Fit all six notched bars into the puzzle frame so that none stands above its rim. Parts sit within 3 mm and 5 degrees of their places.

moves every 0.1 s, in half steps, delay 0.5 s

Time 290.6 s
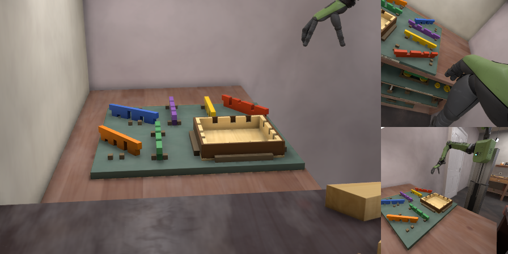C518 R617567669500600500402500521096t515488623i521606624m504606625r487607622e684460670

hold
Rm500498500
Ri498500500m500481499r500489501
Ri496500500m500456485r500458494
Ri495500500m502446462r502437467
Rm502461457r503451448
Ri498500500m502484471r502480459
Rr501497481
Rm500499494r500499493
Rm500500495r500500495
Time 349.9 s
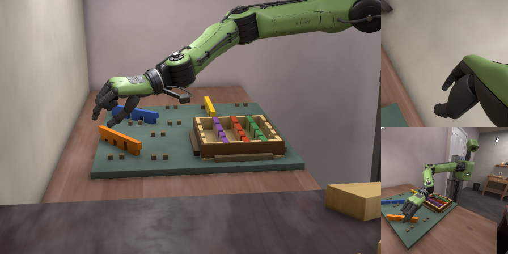C518 R454591544436577497436445446019t515523625i516570626m506543574r490541566e544546614

hold
R495498512494512500500
R483492537486532499500
R480490555480546500500
R479488561476552502500
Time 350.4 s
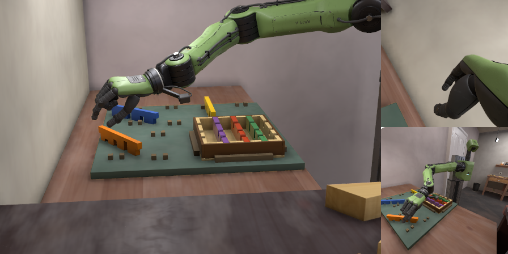C518 R454591544436577497436445447019t515523625i516570626m506543574r490541566e544546614

R483486563476552502500
R487486565476552504500
R493486568476552504500
R494488570475550506500
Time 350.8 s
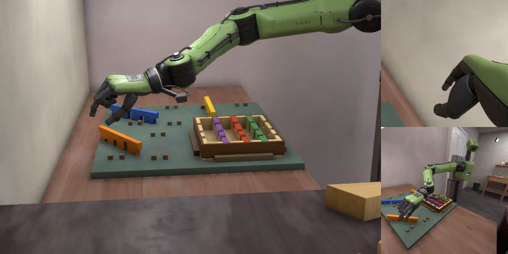C518 R451590549436577501429441461019t515523625i516570626m506543574r490541566e544547614

R496486572477550506500
R500488572477550506500
R504488571477550508500
R506486571477550508500
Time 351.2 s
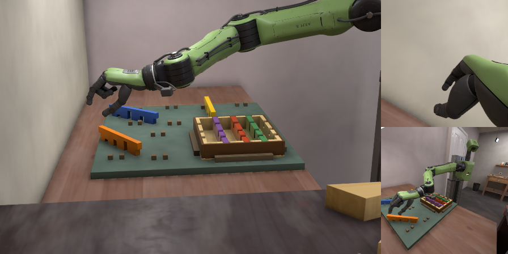C518 R448588565438577513423437508019t515523625i516570626m506543574r490541566e545552613

R510484571477552510500
R512484571477552510500
R512482571479550510500
R514482571479550512500
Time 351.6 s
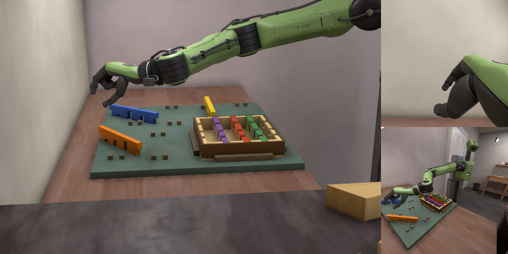C518 R447585581440577522437438547019t515523625i516570626m506543574r490541566e545555611

R516482570479550512500
R518480570479550512500
R520480570479550514500
R524480570479550514500
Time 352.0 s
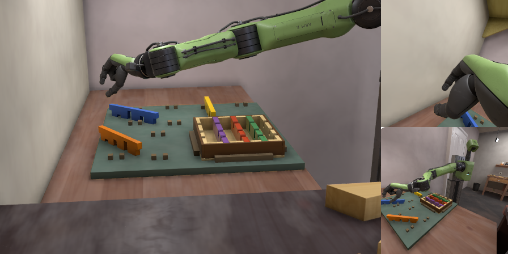C518 R450582597445578531466446577019t515523625i516570626m506543574r490541566e544556608

R527480568479550514500
R531482569481550516500
R531486565483548515500
R532490555485542511500
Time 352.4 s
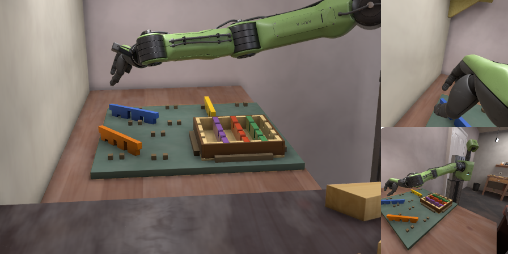C518 R453578613450578537504459591019t515523625i516570626m506543574r490541566e543554605

R527494542487532507500
R520496528492522505500
R513498515496514504500
hold
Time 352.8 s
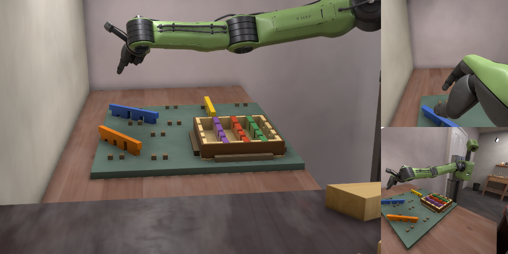C518 R460575628456579543541475588019t515523625i516570626m506543574r490541566e542549603

hold
hold
hold
hold
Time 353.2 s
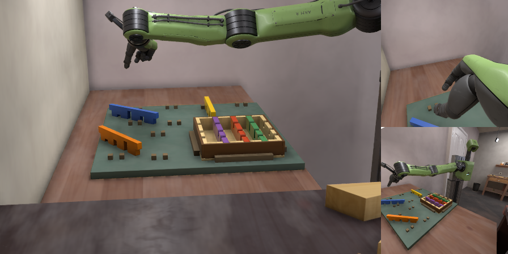C518 R464574634460580545557484580019t515523625i516570626m506543574r490541566e541547603

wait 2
R500502498
R500512500e500514500
R500528500e500528500
R500540500e500538500
R500550500e500544498
R500548500e500544498
R500538500e500540500
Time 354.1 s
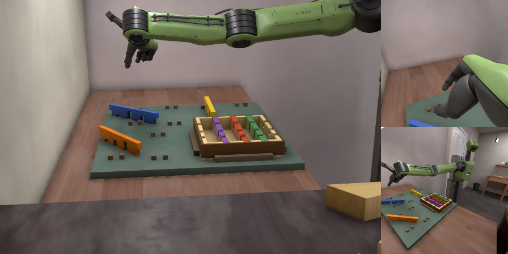C518 R464574634461580545558484580019t515523625i516570626m506543574r490541566e541548602

R502536500e500540500
R502538500e500542500
R500542500e500542500
R500542500e500542500
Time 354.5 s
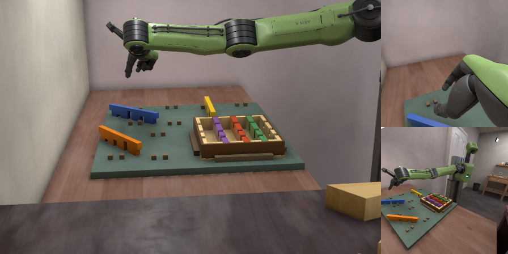C518 R464584635461580545558484580019t515523625i516570626m506543574r490541566e541557602

R500542498e500542500
R500538498e500540500
R500534500e500538500
R502528500e500536502
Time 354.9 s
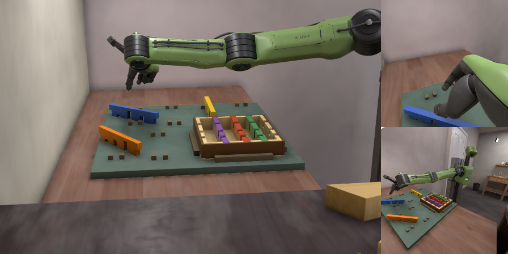C518 R464593635461580545558484580019t515523625i516570626m506543574r490541566e541566602

R502514500e500522502
R500502500
hold
hold
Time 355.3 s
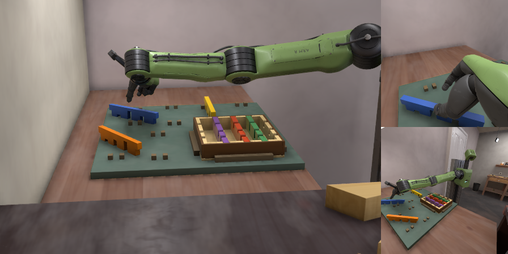C518 R464602634461580545558484580019t515523625i516570626m506543574r490541566e541575602

hold
R500504500
R500508498
R500514498
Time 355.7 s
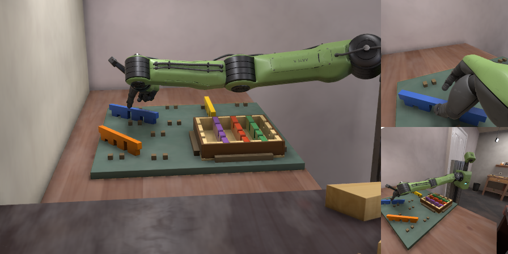C518 R464605635461580545558484580019t515523625i516570626m506543574r490541566e541577603

R500524498
R500532500
R500528500
R500520500
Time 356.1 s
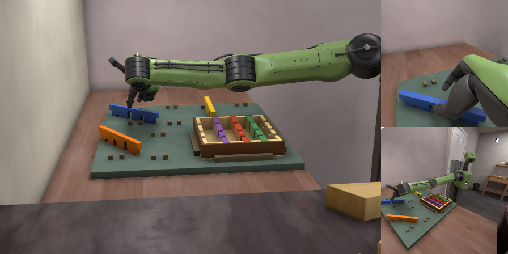C518 R464605635461580545558484580019t515523625i516570626m506543574r490541566e541578602

R500510500
hold
hold
Rt506509500i503494499
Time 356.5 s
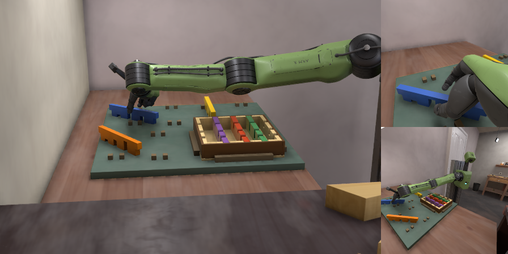C518 R464611634461580545558484580019t515523625i516570626m506543574r490541566e541580601

Rt505507501i503492499
Rt504508500i503492498
Rt502510499i502492498
Rt501510499i501492498
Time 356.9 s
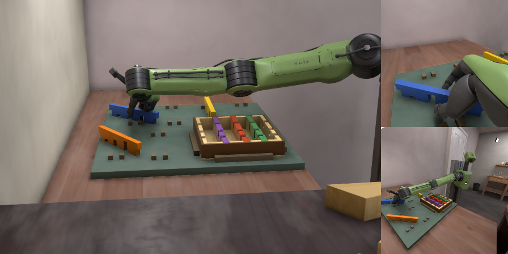C518 R464613634461580545558484580019t515523625i516570626m506543574r490541566e541581601

Rt501509499i501492498
Rt501513497
Rt501515496
Rt502515496
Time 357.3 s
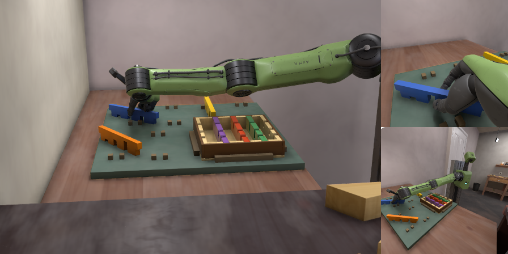C518 R464613634461580545558484580006t520532625i519562624m506543574r490540565e541581601

Rt502515496
Rt502514496i500491497
Rt502512496
R500500500
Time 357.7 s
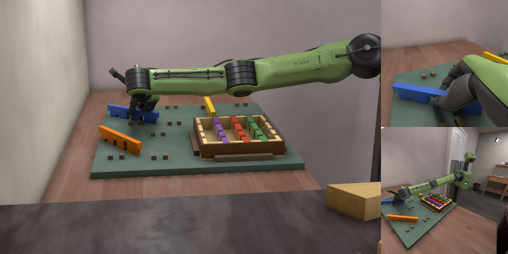C518 R464613634461580545558484580002t521536626i521561625m506543574r490541566e541581601

R500496500
R500486500e500488500
R500474500t499504498e500476500
R502464500t497503498e500466500
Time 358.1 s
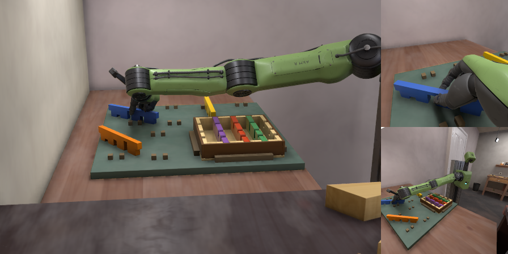C518 R464613634461580545558484580000t522538626i521563625m506543574r490541566e541581601

R502458500t498504498e500460500
R500450500t501508497e500454502
R500448500t503514496e500454502
R500454500t503517495e500458500
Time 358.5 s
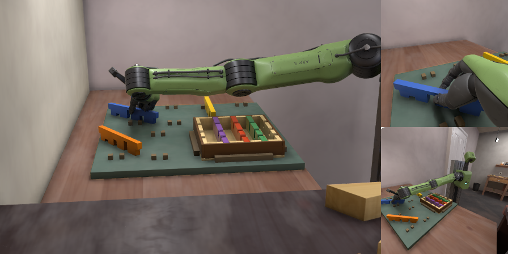C518 R464611634461580545558484580000t523538625i521562625m506543574r490541566e541578601

R500460500e500460500
R500462498e500460500
R500458498e500460500
R502460500e500460500
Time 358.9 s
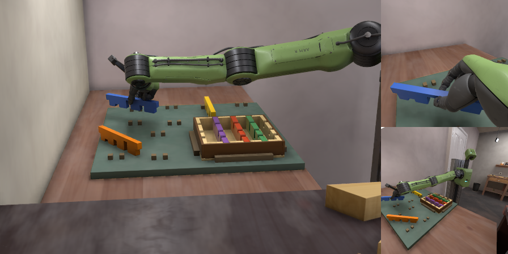C518 R464601634461580545558484580002t521534625i521560624m506543574r490541566e541568601

R502458500e500460500
R500460500e500460500
R500458500e500460500
R502460500e500460500
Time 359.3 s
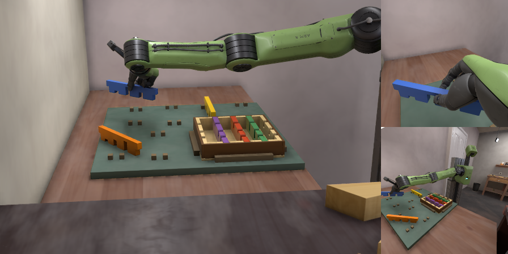C518 R464593634461580545558484580000t522538625i521562625m506543574r490541566e541562601

R502460500e500460500
R500462500e500462500
R500460498e500462500
R500460498e500460500
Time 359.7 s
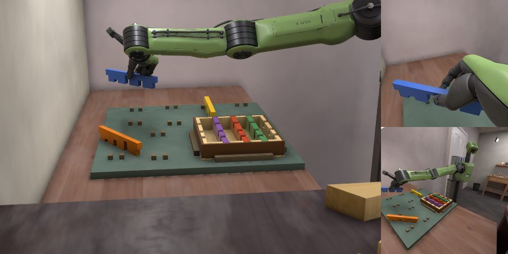C518 R464583634461580545558484580000t522538625i521563625m506543574r490541566e541551601

R502458500e500458500
R502458500e500458500
R502460500e500460500
R500460500e500460500
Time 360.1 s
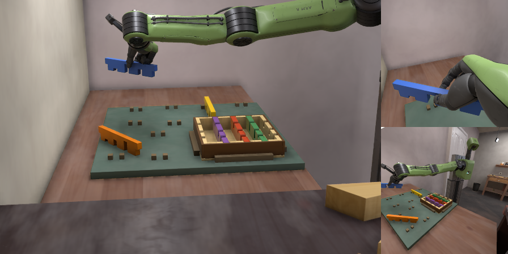C518 R464574634461580545558484580000t522538625i521563625m506543574r490541566e541542601

R500460500e500460500
R500462500e500462500
R502470500e500466498
R502480498e500476498
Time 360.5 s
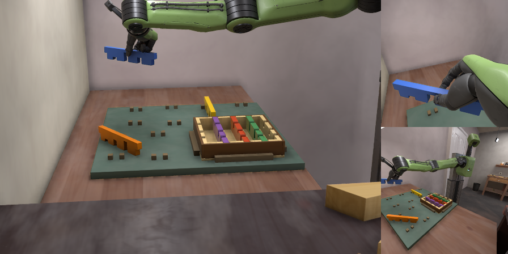C518 R464565634461580545558484580000t522538625i521563625m506543574r490541566e541533601

Re500488498
R500498500
hold
hold
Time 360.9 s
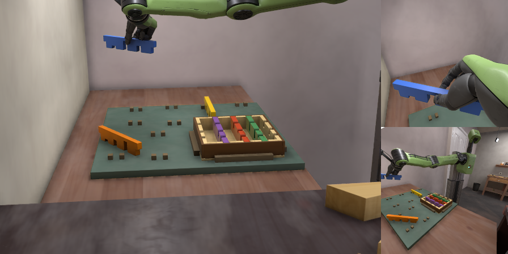C518 R464557634461580545558484580000t522538625i521563625m506543574r490541566e541525601

hold
R497502486504494498500
R490510471508486499500
R482524450512474499500
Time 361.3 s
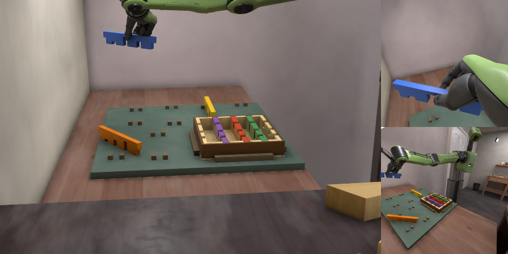C518 R464555634461580545558484580000t522538625i521563625m506543574r490541566e541523601

R477538432516462499500
R483552418518454497500
R489562413518450495500
R493566415514446495500
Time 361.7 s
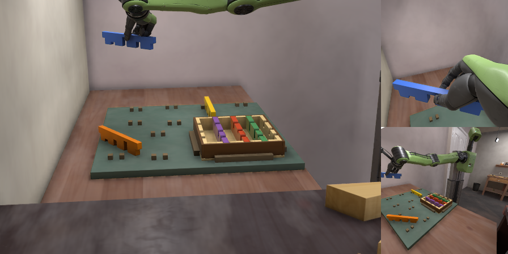C518 R463556631459579545554481582000t522538625i521563625m506543574r490541566e542525601

R496564421512446495500
R498558426508446495500
R498552428506444495500
R494544429504442496500
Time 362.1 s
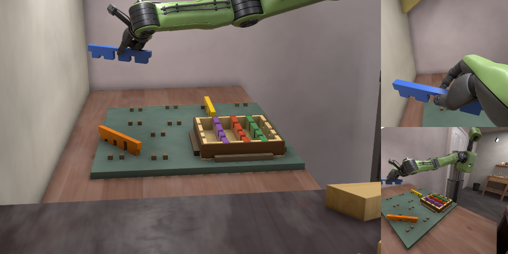C518 R459567614447574540525468592000t522538625i521563625m506543574r490541566e545535603

R492538431502442496500
R489530433500444496500
R487522435498444496500
R485518437498444498500
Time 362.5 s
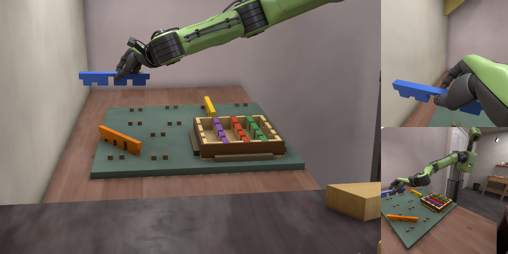C518 R458580597436574522485460591000t522538625i521563625m506543574r490541566e549541609

R487514441498444496500
R488514445498446494500
R492508451496446494500
R495506459496448494500
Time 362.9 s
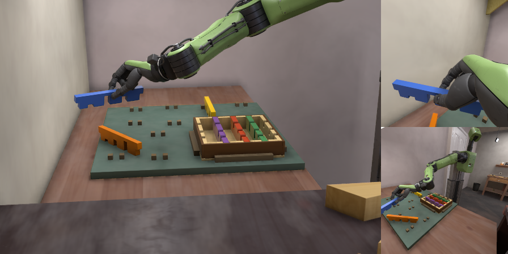C518 R456587581435576494447460575000t522538625i521563625m506543574r490541566e550539615

R499504464496452494500
R505502468499454492500
R508500473499454492500
R514498479499454490500
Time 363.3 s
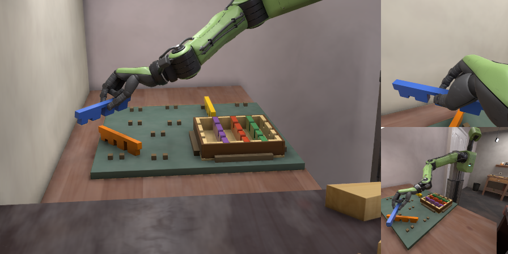C518 R454590568446578468420464547000t522538625i521563625m506543574r490541566e549534618

R519498484499454490500
R525494486499454492500
R533494491499454492500
R539492495499452492500
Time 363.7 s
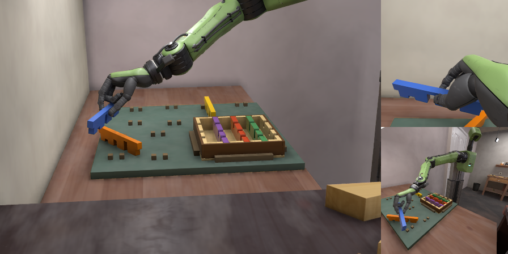C518 R455591561463580453407469520000t522538625i521563625m506543574r490541566e548530619

R546490498497452492500
R556492501496450494500
R566492503496448494500
R574490508496446496500
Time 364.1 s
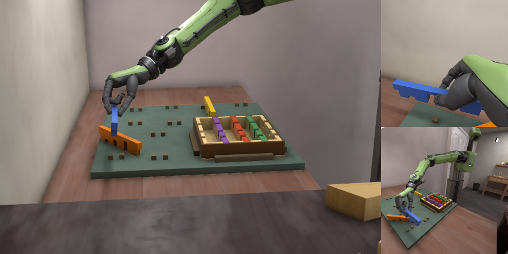C518 R460591558487581443404475487000t522538625i521563625m506543574r490541566e547526619

R581492511494444498500
R589494515492442497500
R595496518492442497500
R599502522492444497500
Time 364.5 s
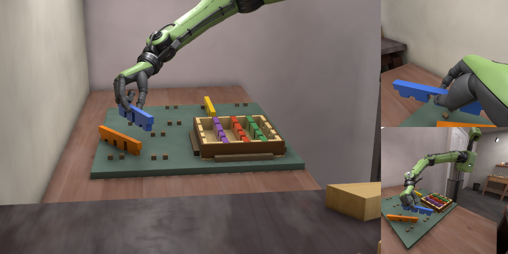C518 R472589557512580442414479453000t522538625i521563625m506543574r490541566e547524619

R602504524492444497500
R606508527490444495500
R608508529491448493500
R600508532491454491500
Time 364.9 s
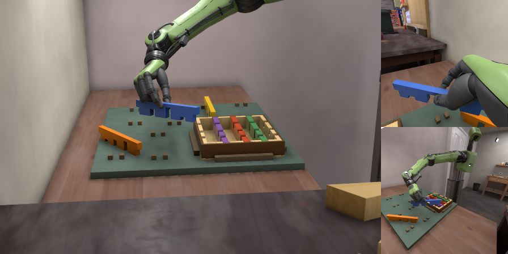C518 R494588561539577450445477420000t522538625i521563625m506543574r490541566e547524620

R588504531493460491500
R564504523495472492500
R541502513495482494500
R522500506
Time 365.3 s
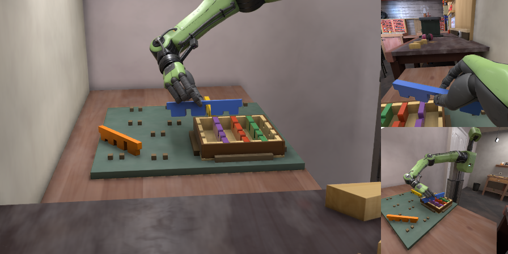C518 R514589567556574463476472407000t522538625i521563625m506543574r490541566e548524621

hold
R502498500
hold
hold
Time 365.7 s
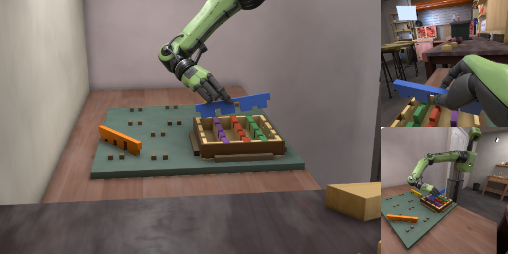C518 R530590573568569475497468405000t522538625i521563625m506543574r490541566e548522623

hold
R500504500e498506498
R500514500e498516498
R500526500e498526498
R500526500e498528498
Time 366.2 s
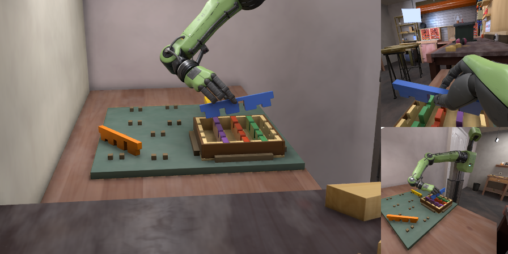C518 R532590573569568476499467406000t522538625i521563625m506543574r490541566e548522623

R500514498e498518498
R500502498e498506498
Re498500498
hold
hold
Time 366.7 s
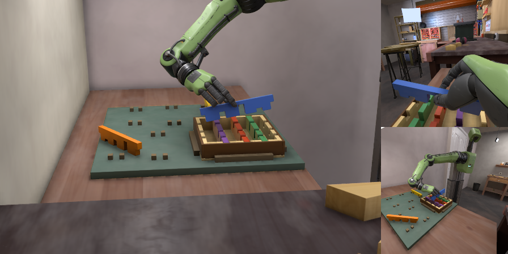C518 R532594573569568476499467406000t522538625i521563625m506543574r490541566e548527623

hold
R500502500
R500506500502500504500
R500512500504500506500
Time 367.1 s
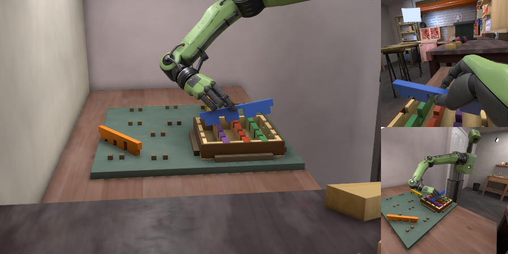C518 R532595573569568476499467406000t522538625i521563625m506543574r490541566e548527623

R500514500504500506500
R502516500505500506500
R502516498507500507500
R502516498507500507500
R502516498505500506500
